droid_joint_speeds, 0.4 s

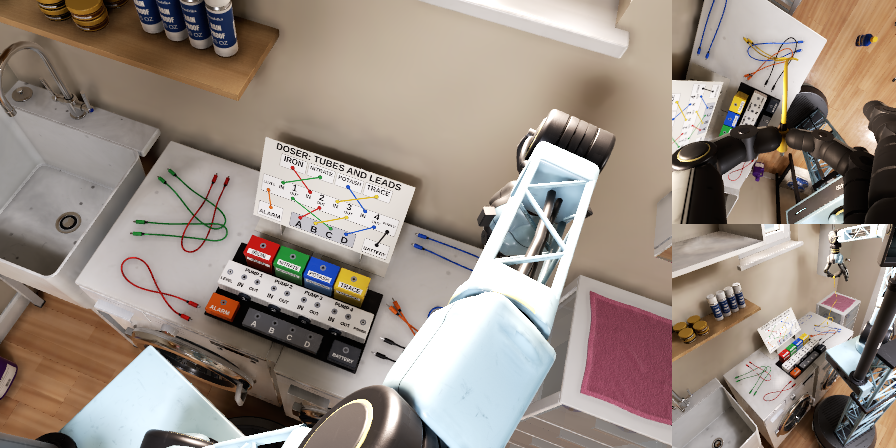R joints 63 27 66 96 153 -79 -35, 636 -162 628, -8 -4 -100, -72 -69 8, 3, tips 0 -15 158, 30 95 176, 0 12 161, -30 95 176. Torso joints 767. Base. Camera 169 -161 1401, 39 28 -88, 64 -76 5

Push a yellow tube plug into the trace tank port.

[0.07, -0.03, 0.02, 0.01, 0.02, 0.00, -0.05, 1.00, 0.000, 0.000, 0.000, 0.000, 0.000, 0.000, 0.000, 0.000, 0.000, 0.000, 0.000, 0.000, 0.000, 0.000, 0.000, 0.000]
